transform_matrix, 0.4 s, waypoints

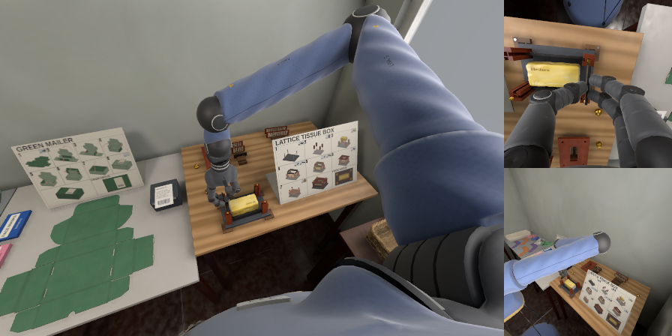R 544 -59 962, -4 6 -100, -2 100 6, 0, tips 0 -12 175, 15 10 178, -15 9 178. Base. Head -19 48. Camera 131 -31 1587, 63 -22 -75, -33 -94 0
matrix: -0.999 -0.016 -0.044 0.544 -0.019 0.998 0.060 -0.059 0.043 0.061 -0.997 0.962; gripper: 0.000; thumb: 0.000 -0.012 0.175; index: 0.015 0.010 0.178; middle: -0.015 0.009 0.178
base: 0.000 0.000 0.000
head: -0.337 0.836

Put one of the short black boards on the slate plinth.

matrix: -0.998 -0.015 -0.064 0.546 -0.019 0.998 0.062 -0.059 0.063 0.064 -0.996 0.951; thumb: 0.000 0.005 0.167; index: 0.015 -0.003 0.171; middle: -0.015 -0.005 0.171
